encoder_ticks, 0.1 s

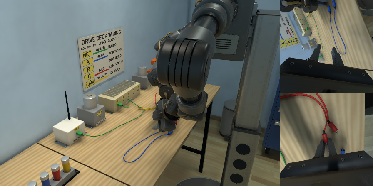R joints 50 -18 -112 73 -78 -32 108, 259 73 15, -2 -10 -99, -98 20 0, 13. L joints 32 83 -121 135 36 -15 106, 247 326 176, 56 -47 -68, -31 64 -70, 36. Torso joints 933. Base. Camera 12 1101 681, 33 -84 -42, -93 -36 0
2621,1841,779,2882,1162,1684,3280,13,2414,2997,670,3579,2457,1881,3253,36,933,0,0,2048

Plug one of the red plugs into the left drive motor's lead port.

2621,1841,779,2883,1162,1684,3280,0,2414,2997,670,3579,2457,1882,3254,36,933,0,0,2048
